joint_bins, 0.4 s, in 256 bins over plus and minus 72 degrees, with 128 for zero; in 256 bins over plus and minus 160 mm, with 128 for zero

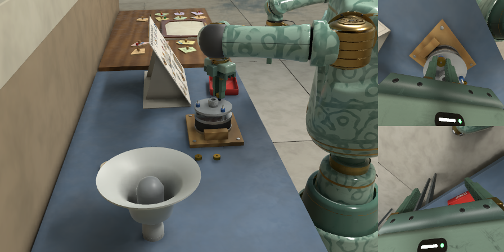R joints 39 91 -44 121 112 -93 59, 353 -433 136, 0 0 -100, 0 100 0, 110. L joints 96 8 -102 89 116 -92 168, 457 -17 123, 0 -1 -100, -86 51 0, 19. Torso joints 312. Base. Camera 87 1215 688, 32 -82 -47, -93 -36 -1

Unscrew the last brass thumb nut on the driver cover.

128 128 128 128 128 128 128 255 128 129 128 129 128 129 130 87 128 128 128 128
